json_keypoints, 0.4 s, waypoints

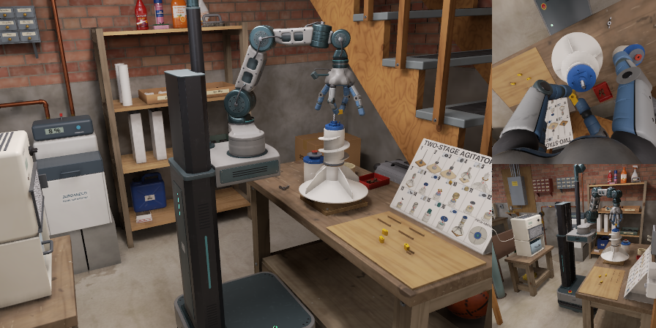R 418 -79 388, 0 1 -100, 92 39 0, 16, tips 0 -18 157, 97 0 156, 0 17 156, -97 0 156. Base. Camera -532 -1426 712, 36 88 -31, 92 -39 -5
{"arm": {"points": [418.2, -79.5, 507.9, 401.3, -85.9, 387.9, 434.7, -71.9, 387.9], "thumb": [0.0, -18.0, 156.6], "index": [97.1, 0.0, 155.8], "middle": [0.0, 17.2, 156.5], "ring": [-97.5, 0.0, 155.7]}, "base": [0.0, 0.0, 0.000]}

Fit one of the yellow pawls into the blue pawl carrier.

{"arm": {"points": [418.4, -79.2, 478.0, 408.4, -83.1, 358.0, 427.9, -74.0, 358.0], "thumb": [0.0, -11.7, 153.3], "index": [97.0, 0.0, 155.8], "middle": [0.0, 6.8, 151.2], "ring": [-97.7, 0.0, 155.6]}}
